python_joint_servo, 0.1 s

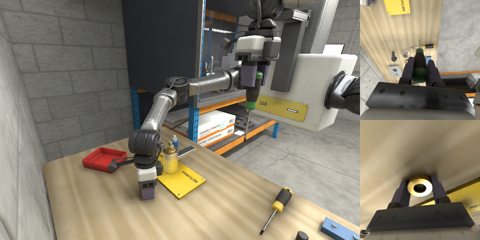R joints 85 12 -107 59 -85 73 -115, 647 -80 13, 0 0 -100, -32 -95 0, 49. L joints 141 25 -113 111 134 -79 155, 393 69 366, -1 2 -100, -99 12 1, 28. Torso joints 323. Base. Camera 804 343 426, -52 -78 -36, -84 55 2
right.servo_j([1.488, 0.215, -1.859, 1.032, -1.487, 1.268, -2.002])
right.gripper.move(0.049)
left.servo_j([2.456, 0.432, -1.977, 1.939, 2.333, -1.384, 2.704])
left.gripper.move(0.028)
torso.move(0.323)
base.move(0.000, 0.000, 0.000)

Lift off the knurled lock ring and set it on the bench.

right.servo_j([1.486, 0.214, -1.860, 1.030, -1.487, 1.267, -2.004])
right.gripper.move(0.064)
left.servo_j([2.457, 0.432, -1.977, 1.938, 2.333, -1.385, 2.703])
left.gripper.move(0.000)
